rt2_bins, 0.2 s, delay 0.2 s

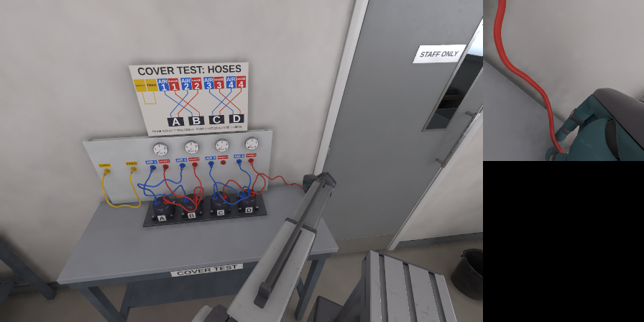R 53 -868 875, 8 -15 -98, 51 -84 17, 0, tips 20 35 122, 19 61 122, 6 36 87, -9 31 78, -18 33 70. Base. Head -64 35. Camera -10 89 1696, 35 -74 -58, -90 -43 0

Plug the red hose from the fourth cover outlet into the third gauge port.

0 128 128 128 128 128 128 255 128 128 128 128 128 128 128 128 128 128 128 128 128 128 128 128 128 128 128 128
